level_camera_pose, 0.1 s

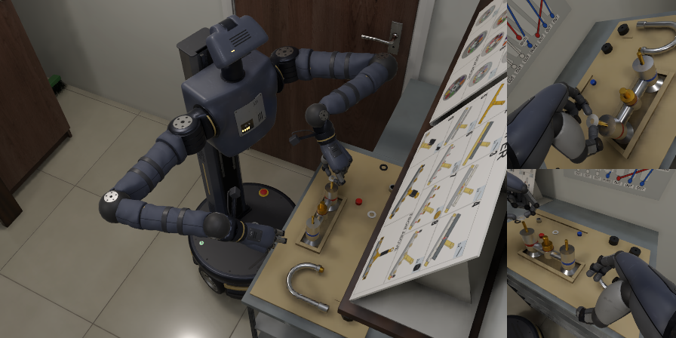R -48 1414 898, 16 87 47, 95 0 -32, 52, tips 15 13 124, 24 81 125, 6 80 125, -10 40 66, -21 40 59. L 158 1411 1092, 0 100 0, -56 0 83, 10, tips 17 -29 107, 18 -63 108, 6 -45 63, -10 -43 56, -22 -42 51. Base. Camera 1556, -5 77 63, 100 7 0
R488854475516587547595500468052t500500500i500500500m500500500r500500500l500500500 L540853523500600500444500583010t500500500i500500500m500500500r500500500l500500500 B500500500

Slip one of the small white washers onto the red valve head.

R488853475516587547595500468052r500500499 L539853522500600500444500583000t500496498i501507496
